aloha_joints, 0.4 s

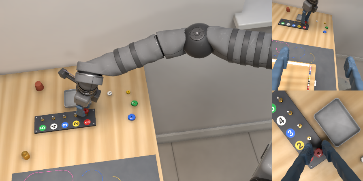R joints 85 -7 -110 40 -108 72 17, 705 60 45, 26 6 -96, 24 -97 0, 20. L joints -14 44 45 137 -113 105 -56, 367 318 261, 50 -66 -56, -77 -63 5, 124. Camera 115 507 1193, 34 -44 -83, -83 -56 -4
[-0.252, 0.770, 0.781, 2.396, -1.970, 1.831, -0.970, 1.00, 1.480, -0.126, -1.920, 0.699, -1.884, 1.255, 0.290, 0.16]

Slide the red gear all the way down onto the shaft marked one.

[-0.252, 0.770, 0.781, 2.396, -1.970, 1.830, -0.971, 1.00, 1.470, -0.133, -1.921, 0.685, -1.884, 1.249, 0.286, 0.12]
